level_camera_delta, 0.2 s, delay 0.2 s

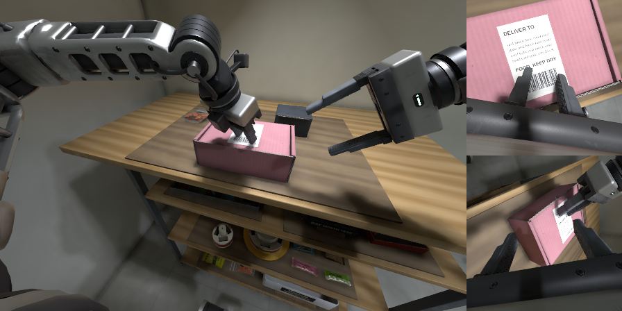R 165 133 248, -72 64 27, -59 -77 25, 82. L 29 193 333, 37 85 39, 71 1 -71, 35. Base. Camera 295, 0 61 79, 100 0 0

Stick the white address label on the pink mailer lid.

R500500500500500500500 L477461502499500500510 B500500500
